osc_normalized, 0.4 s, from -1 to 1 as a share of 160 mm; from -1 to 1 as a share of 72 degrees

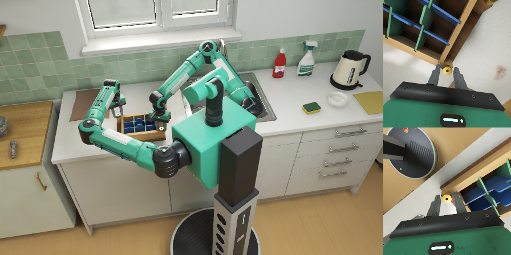R 456 28 81, -1 0 -100, 83 56 0, 33. L 714 156 85, 0 0 -100, 22 97 0, 33. Base. Camera -728 727 1408, 57 -44 -70, -63 -78 -2

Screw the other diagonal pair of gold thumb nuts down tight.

[0.001, 0.002, 0.003, 0.000, 0.001, 0.158, 0.30, 0.003, 0.000, -0.004, -0.001, 0.000, 0.161, 0.30, 0.000, 0.000, 0.000]
